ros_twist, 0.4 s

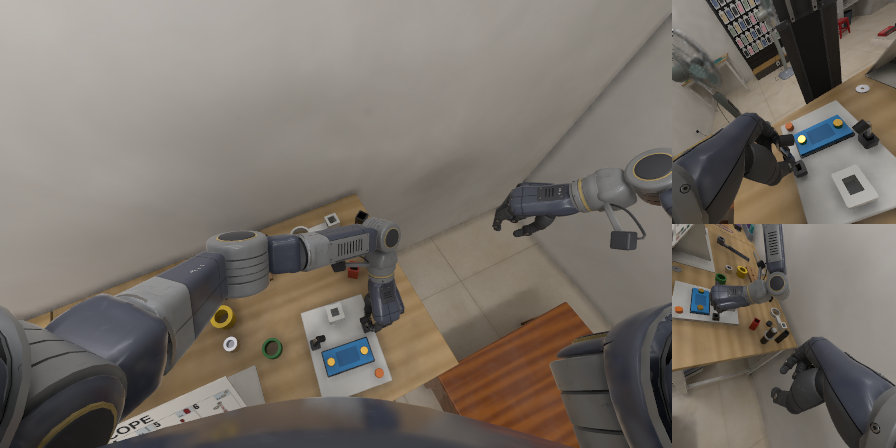R 400 -367 302, 0 0 -100, 36 93 0, 13, tips 15 27 124, 15 66 125, 7 44 74, -10 40 66, -21 39 60. L 254 -86 98, -15 18 -97, 94 35 -8, 0, tips 15 -36 123, 16 -58 125, 7 -45 63, -10 -43 56, -22 -41 51. Base. Head 0 60. Camera 100 -5 854, 49 0 -87, 0 -100 0

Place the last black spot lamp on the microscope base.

right_twist: {linear: {x: 0.000, y: 0.002, z: 0.001}, angular: {x: 0.00, y: 0.00, z: 0.00}}
right_gripper: {position: 0.012}
right_thumb: {thumb_x: 0.000, thumb_y: 0.000, thumb_z: 0.000}
right_index: {index_x: 0.000, index_y: 0.000, index_z: 0.000}
right_middle: {middle_x: 0.000, middle_y: 0.000, middle_z: 0.000}
right_ring: {ring_x: 0.000, ring_y: 0.000, ring_z: 0.000}
right_little: {little_x: 0.000, little_y: 0.000, little_z: 0.000}
left_twist: {linear: {x: -0.002, y: -0.008, z: -0.050}, angular: {x: 0.00, y: 0.00, z: -0.03}}
left_gripper: {position: 0.000}
left_thumb: {thumb_x: 0.000, thumb_y: 0.000, thumb_z: 0.000}
left_index: {index_x: 0.000, index_y: 0.000, index_z: 0.000}
left_middle: {middle_x: 0.000, middle_y: 0.000, middle_z: 0.000}
left_ring: {ring_x: 0.000, ring_y: 0.000, ring_z: 0.000}
left_little: {little_x: 0.000, little_y: 0.000, little_z: 0.000}
cmd_vel: {linear: {x: 0.000, y: 0.000}, angular: {z: 0.000}}
head: {pan: 0.00, tilt: 0.00}
